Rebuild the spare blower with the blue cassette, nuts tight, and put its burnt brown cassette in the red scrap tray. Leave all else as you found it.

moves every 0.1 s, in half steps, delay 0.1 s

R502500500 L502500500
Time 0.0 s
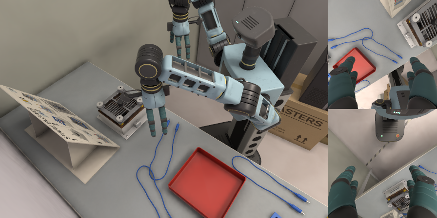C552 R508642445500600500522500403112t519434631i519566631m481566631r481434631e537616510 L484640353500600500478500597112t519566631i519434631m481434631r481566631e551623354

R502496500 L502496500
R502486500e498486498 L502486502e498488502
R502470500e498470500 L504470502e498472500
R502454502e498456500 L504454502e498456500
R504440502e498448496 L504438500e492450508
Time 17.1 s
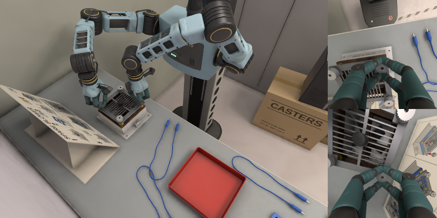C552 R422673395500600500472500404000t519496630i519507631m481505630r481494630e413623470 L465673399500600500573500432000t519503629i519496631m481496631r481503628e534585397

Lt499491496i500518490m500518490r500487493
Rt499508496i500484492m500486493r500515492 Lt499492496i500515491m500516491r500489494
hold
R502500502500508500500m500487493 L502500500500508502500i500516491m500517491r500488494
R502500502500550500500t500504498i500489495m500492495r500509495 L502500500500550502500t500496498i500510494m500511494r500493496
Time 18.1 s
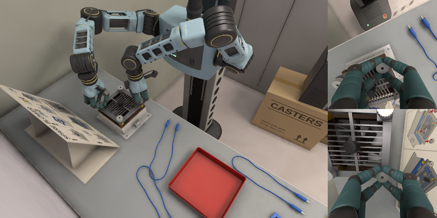C552 R422673394500600500432500426004t519489631i519509630m481510631r481490631e413621471 L465673399500600500535500406005t519511630i519490631m481491630r481510630e534587391

R502498502500658502500t500499500i500503500m500501500r500498500 L502500502500658500500t500501500i500498500m500497500r500501500
R504498502500660502500i500500499r500501500e506484498 L504500500500658500500t500499500m500501500r500499500
R504498500500660502500i500498500 L504500500500658502500t500498500i500502500
R502498500500660500500i500499500 L504500500500660502500e500538460
R502500500500660500500 L502500500500660500500
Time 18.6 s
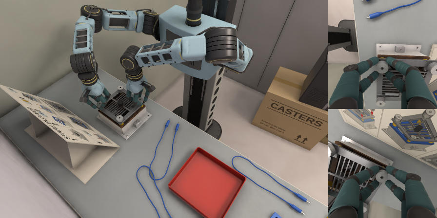C552 R422673395500600500404500529013t519486631i519515631m481515631r481485631e414619471 L465673399500600500431500428014t518515631i519485631m481485631r481514631e535595379

R502498502500660500500e508482498 L502500502498660500500
R502498502500658500500 L502498502500658500500
R502498502500658500500 L502498500500658500500
R502498500500658502500 L502500500500658500500e498538474
R502500502500660500500 L502500500500658502500
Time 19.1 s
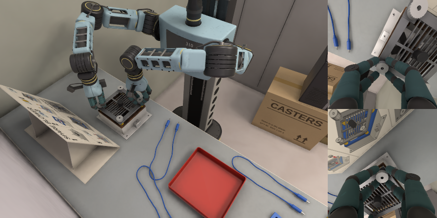C552 R422673395500600500484500599012t519486631i519514631m481514631r481486631e415615471 L465673399501600500405501531012t518514631i519486631m481486631r481514631e535603373

R504498500500660500500e512476496 L502500500500660500500
R504498502500660500500 L502500500500660500500
R502498500502660500500 L502500500500660500500
R502498502502660500500 L504500500500658500500e498532484
R502498500500660500500 L502498502500658500500
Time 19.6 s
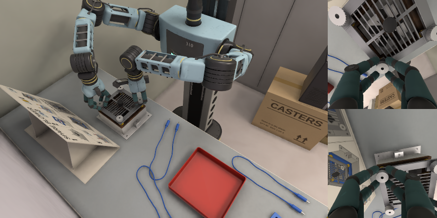C552 R422673395500600500582500557012t519486631i519514631m481514631r481486631e417611471 L465673399500600500486500599012t518514631i519486631m481486631r481514631e534610368

R502498500500658500500 L502498502500660500500
R502498502500658500500e518474494 L502498502500660500500e496528490
R502498502500658500500 L502500500500660500500
R502498502500660500500 L502500500500658500500
R502498500500652500500 L504500500500650500500
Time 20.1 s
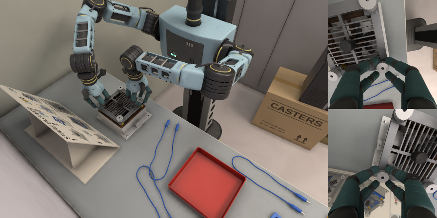C552 R422673395500600500587500451012t519486631i519514631m481514631r481486631e420606470 L465673399500600500583500555012t518514631i519486631m481486631r481514631e534616366

R502498502500610500500 L502500502500610500500
R502500500500562500500
hold
hold
R502498502
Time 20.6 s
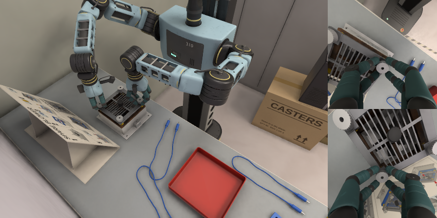C552 R422673394500600500535500406012t519486631i519514631m481514631r481486631e422603470 L465673399500600500599500489012t518514631i519486631m481486631r481514631e533620365

hold
R502498502500498500500t500505500i500495500m500495500r500506500 L504498500500498500500t500495500i500504500m500505500r500496500
R502498502500494500500 L504498500500494500500
R502500502500490500500t500505500i500495500m500495500r500506500 L502500500500492500500t500495500i500504500r500496500
R502500502500488500500t500505500i500495500m500494500r500506500 L502500500500488500500t500495500i500504500m500505500r500495500
R502500502500484500500t500505500i500495500m500494500r500505500 L502500500500484500500t500495500i500504500m500505500e500494502
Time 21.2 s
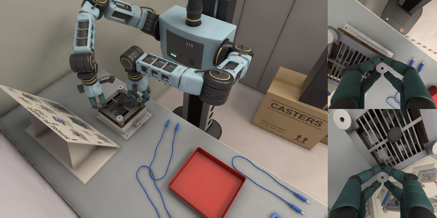C552 R422673395500600500536500407004t519490631i519510631m481510631r481491631e422603470 L465673399500600500600500490004t518509631i519489631m481490631r481511631e533620365

R502498500500476500500t500501499i500499499m500498499r500502499 L502498500500476500500i500504500m500505500r500496500
R502498500500450500500t500504498i500493497m500493497r500508497 L502498500500450500500i500505500r500496500
R502498500500410500500t500507497i500489495m500489495r500512495 L500498500500410500500t500495498i500505498m500505498r500495498
R502498500500376500500r500512495 L500500500500376500500t500491496i500510495m500510495r500490495e502478508
R502498502500356502500i500488495m500489495r500513494 L502500500500356500500t500490495i500511494m500512494r500488494
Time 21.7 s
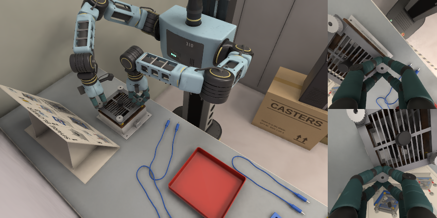C552 R422673395500600500560500420000t519494630i519507631m481506631r481494632e421605470 L465673399500600500599500517000t518507632i519493631m481493632r481507631e533618365

R502498502500348500500t500507497i500487494m500488494r500514493e486522500 L502498500500348500500t500490495i500512494m500513493r500488494
R502498502500346500500t500508497i500486494m500487494r500515493 L502498500500346502500t500490495i500512494r500488494
R502500500500346500500 L502498500500346502500
R502498502500346500500 L502498502500346500500m500513494
R502498502500346500500 L502498502500346500500e502468516
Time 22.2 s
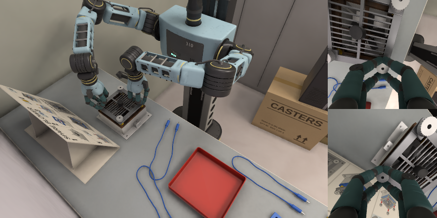C552 R422673394500600500599500511000t519496631i519507631m481506631r481494632e418609470 L465673399500600500535500594000t519506631i519494630m481495631r481506631e534613367

R502498502500344500500i500486493 L502498500500344500500
R502498502498344500500m500486493e492518500 L502498500498344500500
R502500502498346500500 L502498500500344500500
R502500502498346500500 L502498500500346500500
R502498502500346500500 L502498500500346500500e502464524
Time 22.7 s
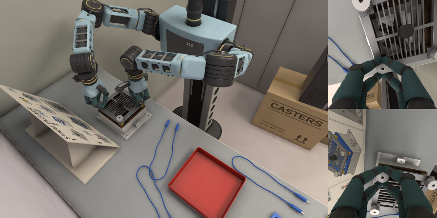C552 R422673394500600500536500593000t519496631i519507631m481506631r481494632e416614471 L465673399500600500433500575000t519505631i519494630m481494631r481506630e535607370

R502500502500344500500 L502498500500346500500
R502498502500344500500 L502498500500346500500
R502500502500346500500e496514498 L502498500500346500500
R502498502500346500500 L502498500500344500500
R502498502500346500500 L502498500500344500500e496460542
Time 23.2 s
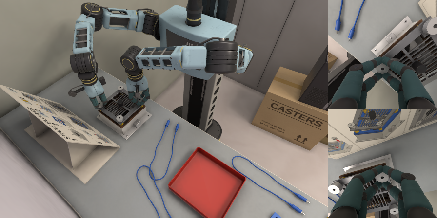C552 R422673394500600500434500575000t519495631i519507631m481505631r481494632e414617471 L465673399500600500403500476000t519505631i519494630m481494631r481506630e535599375

R502498502500346500500 L502498500500344500500
R502498502498344500500t499508496 L502498500500346500500
R502500502500344500500 L502498500500346500500
R502500500500344500500e498512496 L502498500500346500500
R502500500500346500500 L502498500500346500500
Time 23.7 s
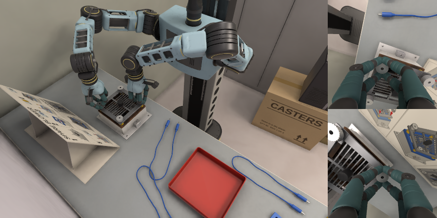C552 R422673395500600500403500477000t519496631i519507631m481505631r481494632e413620471 L465673399500600500476500403000t519505631i519494630m481494631r481506630e535591384

R502498502500346500500 L502498500500346500500
R502498502500346500500 L502498500500346500500
R502498500500372500500 L502498500500370500500
R502500500500418500500 L502498500500416500500
R502500500500460500500
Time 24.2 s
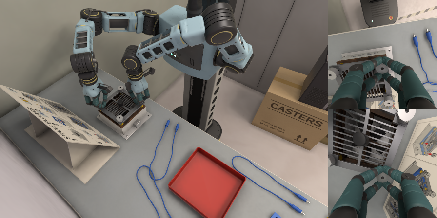C552 R422673395500600500472500404000t519496631i519507631m481506631r481494632e413623471 L465673399500600500573500432000t519505631i519494630m481494631r481506630e534585395

Lt500492496i500510495m500511494r500490495
Lt500493497i500508496m500509495r500492496
hold
R502498502500508500500t500507496 L502498500500508500500m500509496
R502498502500550500500t500503498i500491496m500492496r500510495e504488496 L502498500500550500500t500497498i500505498m500505497r500496498
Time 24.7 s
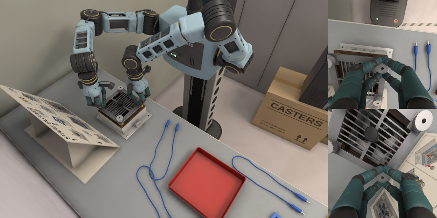C552 R422673395500600500490500401000t519496631i519507631m481506631r481494632e413624470 L465673399500600500584500446000t519505631i519494630m481494631r481506630e534584397

R502498502500598500500t500496500i500500499m500501499r500499498 L502498500500598500500t500504500i500498500m500498500r500503500
R502500500500636500500t500491500i500507500m500507500r500492499 L502500500500636500500t500508500i500493500m500493500r500507500e503524448
R502498500500652500500m500510501r500488501 L502500500500652500500t499510501i500492501m500492501r500507501
R502498500500658500500t500494500i500508500m500509500r500489501 L502500500500658500500t499509500i500493500
R502498502500658500500i500506500m500505500 L502500502500658500500t500504500m500496500
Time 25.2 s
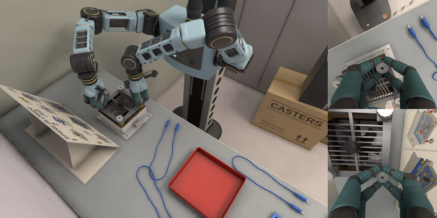C552 R422673395500600500432500426006t519488631i519510631m481510631r481490630e413621471 L465673399500600500535500406007t519511631i519488631m481490631r481511631e535588390

R502498502500660500500i500502500m500502500r500498500 L502498500500658500500t500501500i500499500
R504498502500660500500r500501500e506484498 L504498500500658500500t500499500r500501500
R504498500500660500500m500499500 L504500500500658500500
R502498500500658502500 L502500500500660502500t500499500e500540462
R502498500500658500500 L502500500500660502500
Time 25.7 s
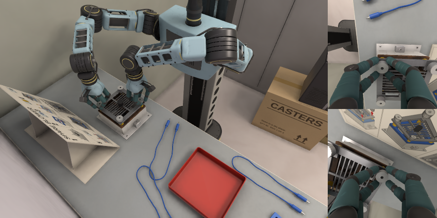C552 R422673395500600500404500529013t519486631i519515631m481515631r481485631e414619471 L465673399501600500431500428013t518515631i519485631m481486631r481514631e535596379

R502498500500658500500e508482496 L502500502500660500500
R502500502500660500500 L502500502500658500500
R504500502500660500500 L502500502500658500500
R502498502500660500500 L502500500500658502500
R502498502502660500500e510480494 L502498500500660502500e498536478
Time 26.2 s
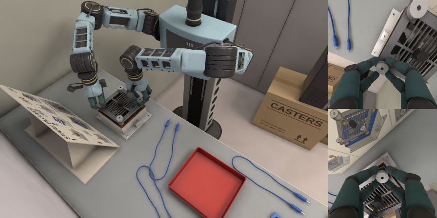C552 R422673394500600500484500599013t519486631i519515631m481514631r481486631e415615471 L465673399501600500405501531013t518514631i519486631m481486631r481514631e535603372

R502498500502660500500 L504498500500660500500
R502500500502660500500 L504498502500660500500
R502498500500658500500 L502500500500658500500
R502498500500658500500e514478496 L502500500500658500500e496532486
R502498502500658500500 L502500500500658500500
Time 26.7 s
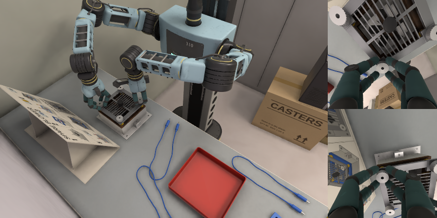C552 R422673394500600500582500557013t519486631i519515631m481514631r481486631e417612471 L465673399500600500486500599012t519514631i519486631m481486631r481514631e534611368

R504498502500660500500 L502500502500660500500
R504498502500660500500 L502500502500660500500
R502498502500660500500 L502500502500660500500e494526492
R502500502500660500500 L502500500500658500500
R502498500500650500500 L502500500500650500500
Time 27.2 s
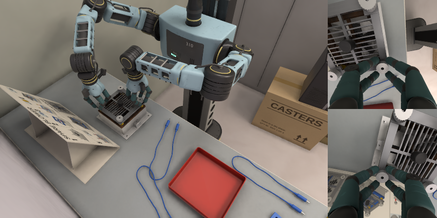C552 R422673395500600500587500451013t519486631i519514631m481514631r481486631e420607471 L465673399500600500583500555012t519514631i519486631m481486631r481514631e533617366

R502498500500610500500 L502500500500610500500
L502500500500562500500
L502498500
hold
R502498502500502500500
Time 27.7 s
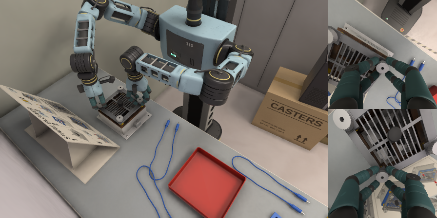C552 R422673394500600500535500406013t519486631i519514631m481514631r481486631e422604470 L465673399500600500599500488012t519514631i519486631m481486631r481514631e533620365

hold
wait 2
R502500502500496500500t500504500i500495500m500496500r500505500e504498494 L502500502500496500500t500495500i500505500m500504500r500494500
R502500502500492500500 L502500502500492500500
R502500502500488500500m500496500r500505500 L502500502500490500500i500505500m500504500
R502498502500486500500t500504500i500495500m500496500r500505500 L502498500500486500500t500495500i500505500m500504500r500494500
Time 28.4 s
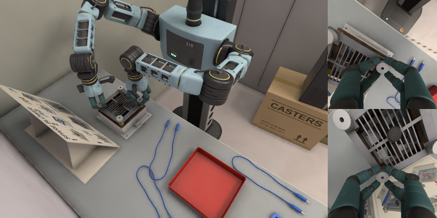C552 R422673395500600500535500406007t519488631i519512631m481512631r481489631e422603470 L465673399500600500599500489007t519511631i519488631m481488631r481511631e533620365

R502498500500480500500t500504500i500495500m500496500r500505500 L502498500500480500500t500495500i500505500m500504500r500495500
R502498500500466500500t500504500m500496500r500505500 L502498500500466500500t500495500i500505500m500504500
R502498500500430500500t500504500i500496500m500496500 L502500500500430500500m500504501e502486504
R502500502500392500500t500502499i500496498m500497498r500504498 L502500500500392500500i500503499m500502500r500496499
R502500502500364500500t500505498i500490496m500492497r500510496 L502500500500364502500t500494497i500508496m500507497r500491496
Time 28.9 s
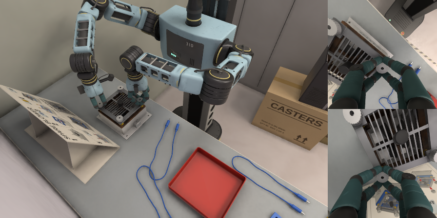C552 R422673394500600500554500416000t519493631i519508632m481508631r481493632e421604470 L465673399500600500600500510000t519507632i519493632m481492631r481506632e533619365

R502500502500352500500t500507496i500486493m500487494r500515493 L502500500500352502500t500490496i500512494m500512494r500487494
R502500500500348500500i500486493m500487494 L502498500500348500500t500489495i500514493m500514493r500484492e504472510
R502498500500346502500t500507497r500514493 L502498500500346500500
R502498502500346500500e490520498 L502498500500344500500
R502498502500344500500 L502498500500344500500
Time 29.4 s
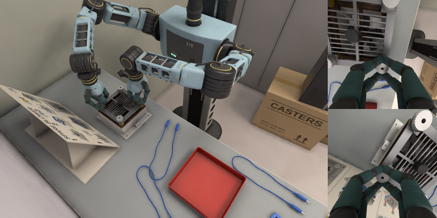C552 R422673394500600500600500500000t519495630i519506631m481506631r481495631e418609471 L465673399500600500545500589000t519506631i519495631m481493631r481504631e534614367

R502498502500344500500 L502498500500344500500
R502500502500344500500 L502498500500346500500e502468518
R502498502498346500500 L502498500498346500500
R502498502498346500500e492518498 L502498500498346500500
R502498502498346500500 L502498500500344500500
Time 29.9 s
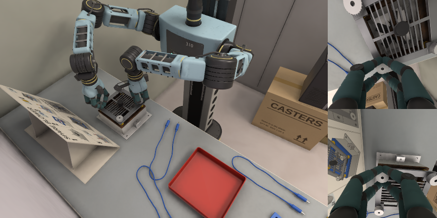C552 R422673394500600500546500589000t519494630i519506631m481506631r481494631e416614471 L465673399500600500442500582000t519506631i519495631m481493631r481504631e535608370

R502498502500346500500 L502498500500344500500
R502498502500346500500 L502498500500346500500
R502498502500346500500e496514496 L502498500500346500500e500462532
R502498502500344500500 L502498500500346500500
R502498502500344500500 L502498500498346500500
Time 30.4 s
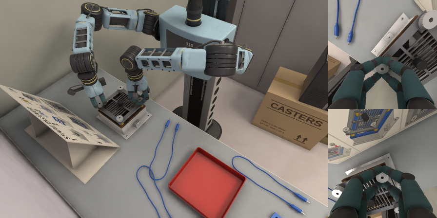C552 R422673394500600500443500582000t519494630i519506631m481506631r481494631e414617471 L465673399500600500401500487000t519506631i519495631m481493631r481504631e535601374

R502500502500344500500 L502498500500344500500
R502498500498346500500 L502498500500344500500
R502500502498346500500e496512498 L502498502500344500500
R502498502500346500500 L502498500500346500500
R502498502500346500500 L502498502500346500500e495462556
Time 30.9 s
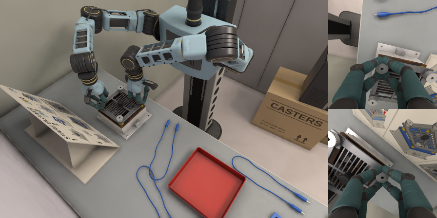C552 R422673395500600500401500488000t519494630i519506631m481506631r481494631e413620471 L465673399500600500466500406000t519506631i519495631m481493631r481504631e535593382

R502498500500344500500 L502498500500346500500
R502498502500344500500 L502498500500346500500
R502498502500352500500 L502498500500354500500
R502500502500394500500 L502498500500394500500
R502500500500440500500 L502498500500440500500
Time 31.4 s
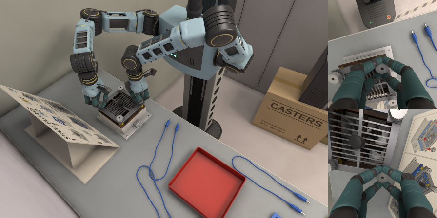C552 R422673395500600500464500407000t519495630i519506631m481506631r481495631e413623471 L465673399500600500567500426000t519506631i519495631m481493631r481504631e534586394

hold
Rt500504498i500491496m500492496r500510495 Lt500491496i500512495m500512495r500488494
Lt500493497i500510496m500510496r500490495
R502498502
R502498502500528500500t500503499i500492497m500493497r500508496e502494498 L502498500500526500500t500496499i500505498m500505498r500496498
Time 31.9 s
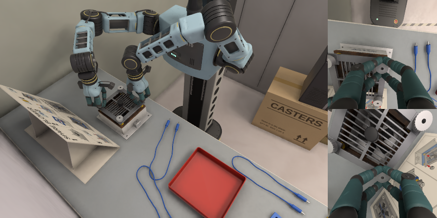C552 R422673394500600500490500401000t519494630i519506631m481506631r481494631e413624470 L465673399500600500584500446000t519506631i519494631m481492631r481504631e534585397

R502498502500574500500t500499500i500498498m500499499r500502498 L502500502500574500500t500499500i500500499m500501500r500501500
R502500500500620500500t500494501i500505500m500505500r500494500 L502500502500618500500t500508500i500492500m500493500r500510500
R502500500500646500500t500492500i500508500m500507500r500491500e504488498 L502500500500646500500
R502498500500656500500t500494500i500509500 L502500500500656500500r500508499
R502498502500658500500i500508500r500493500 L502498500500658502500r500504499
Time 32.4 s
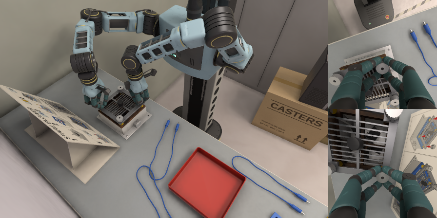C552 R422673394500600500441500419003t519489631i519508630m481510631r481491631e413622470 L465673399501600500545500411006t519511632i519489631m481489632r481511632e534587390

R502498502500658500500i500503500r500497500e506484498 L502498500500658502500
R502498502500660500500r500499500 L502498500500658500500
R504498500500660502500 L502500500500660500500e498538458
R502498500500660502500r500501500 L502500502500660500500
R502498500500658500500i500499500 L502500502500660502500
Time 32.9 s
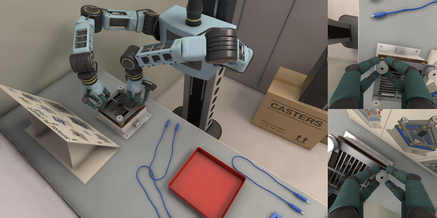C552 R422673395500600500402500518013t519486631i519515631m481514631r481485631e414619471 L465673399500600500439500420011t519514632i519486632m481485632r481514631e535595379

R502500502500658500500 L504500502500658502500
R502498502500660500500e508482498 L502500500500658500500
R502498502500660500500 L502500500500658500500
R504498502500660500500 L502498500500660500500e496536476
R502498500500660500500 L502498500500660502500
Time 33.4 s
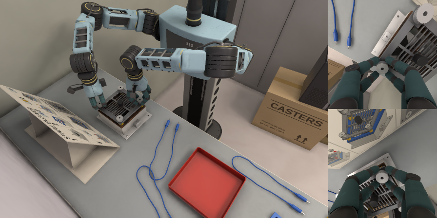C552 R422673395500600500473500596012t519486631i519514631m481514631r481486631e415616471 L465673399500600500402500520011t519514632i519486632m481485632r481515631e535603372

R502498502502660500500 L502500502500660500500
R502498500500660500500 L502500502500658500500
R504500500500658500500e514478494 L502500500500658500500r500499500e496532484
R502500500500658500500 L502500500500658500500
R504498502502658500500 L504500500500660500500
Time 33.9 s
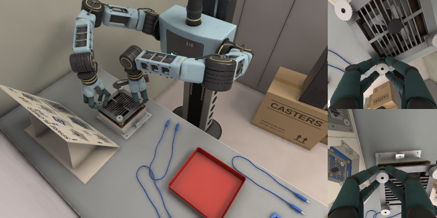C552 R422673395500600500575500566012t519486631i519514631m481514631r481486631e416612471 L464673399500600500475500597011t519514632i519486632m481485632r481515631e534610368

R502498502502660500500 L504500500500660500500
R502498500500660500500 L502500500500660500500e498528488
R502498500500660500500 L502500502500658500500
R502498502500660500500 L502498502500658500500
R502498502500660500500e522472492 L502498502500660500500
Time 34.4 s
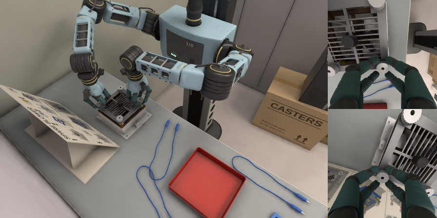C552 R422673394500600500592500461012t519486631i519514631m481514631r481486631e419608471 L465673399500600500577500564011t519514632i519486632m481485632r481514631e533616366

R502498502500632500500 L502498500500632500500
R502498500500584500500 L502500500500586500500
R502498500500540500500
hold
hold
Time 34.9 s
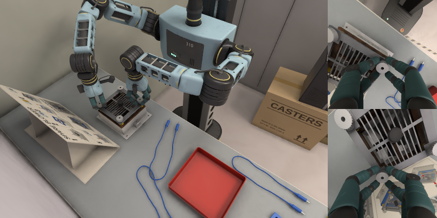C552 R422673394500600500536500407012t519486631i519514631m481514631r481486631e422603470 L465673399500600500599500489011t519514632i519486632m481485632r481514631e533620364

hold
R502498502500496500500t500504500i500496500m500496500r500505500 L502500502500496500500t500494499i500506499m500506499r500496500
R502498502500492500500 L502500502500492500500
R502500502500488500500t500504500m500496500 L502498500500488500500t500494500i500506500m500506500
R502500502500486500500t500504500i500496500m500496500r500505500 L502498500500486500500t500495500i500505500m500505500r500496500
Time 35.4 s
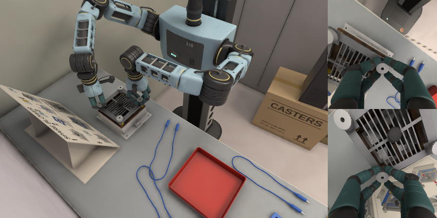C552 R422673394500600500536500407006t519489631i519511631m481511631r481490631e422603470 L465673399500600500599500490002t519509631i519491631m481490631r481511631e533620365

R502500502500480500500t500504500i500496500m500496500r500505500 L502498500500480500500t500496500i500504500m500504500r500496500
R502498500500466500500t500504500i500496500m500496500 L502500500500466500500i500504500m500505500r500496500
R502498500500430500500t500504500i500496500m500496500r500503500 L502500500500430500500r500496500e502486504
R502498500500392500500t500501500i500498499m500498499r500503499 L502500500500392500500t499496499i500505498m500504499r500497499
R502500502500364500500t500504498i500492497m500492497r500509496 L502498500500364500500t499492496i500510495m500509495r500492496
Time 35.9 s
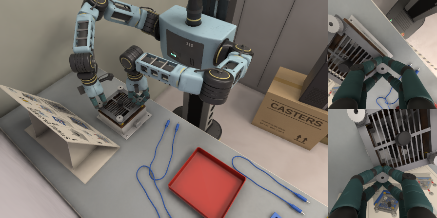C552 R422673394500600500560500420000t519494631i519508631m481507631r481493632e421604470 L465673399500600500599500517000t519507632i519493632m481494632r481507631e533620365

R502500502500352500500t500507496i500487494m500488494r500514493 L502498500500352502500t500490496i500513494m500512494r500489495
R502500502500348500500t500508496i500486494m500487494r500515493 L502498500500346502500t500490495i500513493m500513493r500488494e504472510
R502498502500346500500 L502498500500346502500t500490495i500514493r500488494
R502498502498346500500i500487494e490520500 L502498502500344500500
R502498502498346500500 L502498502500346500500
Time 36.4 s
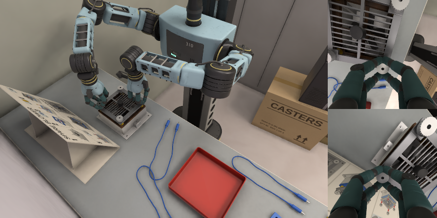C552 R422673394500600501599500511000t519495630i519507631m481506631r481494631e418610470 L465673399500600500535500594000t519506631i519495631m481495631r481506631e534614366

R502498502498344500500 L502498502500346500500e502468516
R502498502500344500500 L502498502500346500500
R502498502500344502500 L502498500500344500500
R502498502500346500500 L502498500500344500500
R502498502498346500500e494516498 L502498500500344500500e502466522
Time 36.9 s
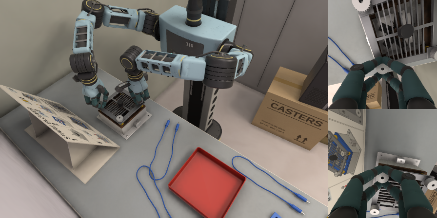C552 R422673394500600500536500593000t519495630i519507631m481506631r481494631e416614471 L465673399500600500433500575000t519506631i519495631m481495631r481506630e535608369

R502498502500346500500 L502498500500346500500
R502498502498346500500 L502498500498346500500
R502498502500346500500 L502498500498346500500
R502498502500344500500 L502498500500346500500
R502498502500344500500e496514498 L502498500500346500500e498462536
